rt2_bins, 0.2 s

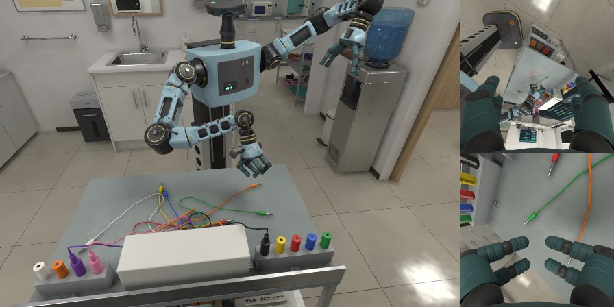R 462 -177 118, 43 -7 -90, -90 -7 -43, 20, tips 19 -18 109, 19 18 109, -19 18 109, -19 -18 109. L 452 227 446, -1 -41 -91, 100 -3 0, 112, tips 19 66 131, 19 -66 131, -19 -66 131, -19 66 131. Base. Camera 991 -684 734, -66 49 -57, 60 80 -1

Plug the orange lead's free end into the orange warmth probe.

0 103 150 108 134 173 111 209 128 128 128 128 128 128 128 128 128 128 128 128 128 128 128 128 128 128 0 128 128 128 128 128 128 128 128 128 128 128 128 128 128 128
